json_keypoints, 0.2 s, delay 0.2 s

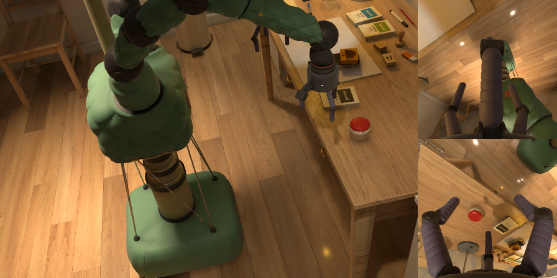R 567 -370 177, -1 0 -100, -92 38 1, 102. L 492 -55 228, 0 0 -100, 0 -100 0, 102. Camera 249 -1359 1080, -2 73 -68, 97 -14 -18
{"right": {"points": [567.8, -370.6, 297.0, 622.9, -393.5, 176.4, 510.3, -346.8, 177.7]}, "left": {"points": [492.3, -55.1, 348.2, 492.2, -115.9, 228.1, 492.3, 6.1, 228.3]}}

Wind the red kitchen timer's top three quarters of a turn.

{"right": {"points": [662.1, -348.0, 243.1, 722.2, -335.7, 123.3, 602.6, -359.7, 122.9]}, "left": {"points": [492.4, -55.2, 348.1, 492.3, -116.1, 228.1, 492.4, 5.9, 228.2]}}
